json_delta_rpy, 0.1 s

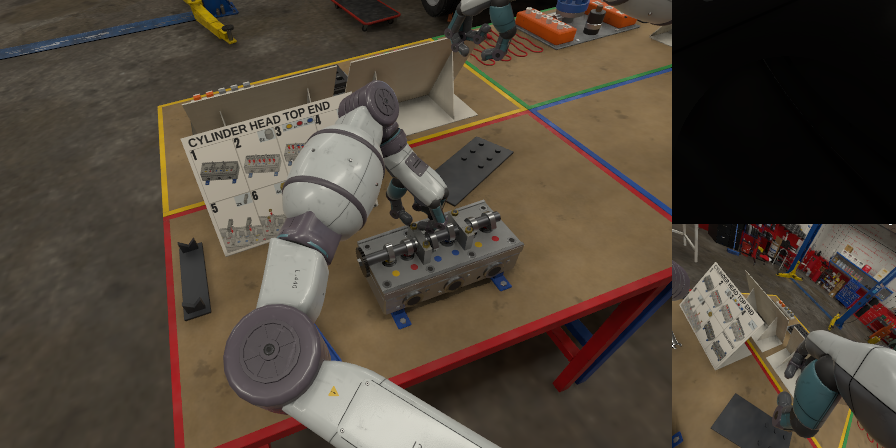R 797 -258 363, -1 0 -100, 98 20 -1, 13, tips 24 35 134, 26 82 135, 9 55 92. L 667 22 153, 0 0 -100, 94 35 0, 3, tips 26 -41 134, 27 -73 135, 9 -55 79. Base. Camera 303 428 752, 58 -35 -73, -59 -80 -9

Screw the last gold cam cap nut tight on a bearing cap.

{"left": {"position": {"x": 0.7, "y": 0.3, "z": 0.1}, "rotation": {"roll": 0.1, "pitch": -0.1, "yaw": 4.5}, "grip": 0.06, "thumb": {"thumb_x": 0.0, "thumb_y": -1.3, "thumb_z": 0.0}, "middle": {"middle_x": 0.0, "middle_y": -1.0, "middle_z": 2.1}}}
